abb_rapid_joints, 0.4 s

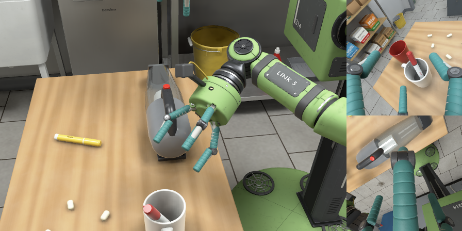R joints 117 -5 -76 52 -74 115 -117, 468 48 308, 0 0 -100, 0 -100 0, 102. L joints 80 69 -74 126 24 -104 -92, 527 417 198, 65 65 -40, 71 -71 0, 90. Torso joints 670. Camera 597 895 678, -10 -77 -63, -99 13 -1
T_ROB_R: MoveAbsJ [117.2,-4.7,-75.7,51.6,-74.4,115.3,-116.8], vmax, fine, tool0;
T_ROB_R: g_MoveTo 101.9;
T_ROB_L: MoveAbsJ [80.4,68.9,-74.4,126.1,23.7,-103.7,-92.2], vmax, fine, tool0;
T_ROB_L: g_MoveTo 89.7;
Set_torso [669.9];

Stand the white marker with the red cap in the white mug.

T_ROB_L: MoveAbsJ [82.2,68.2,-72.9,127.5,25.6,-106.8,-93.4], vmax, fine, tool0;
T_ROB_L: g_MoveTo 89.6;
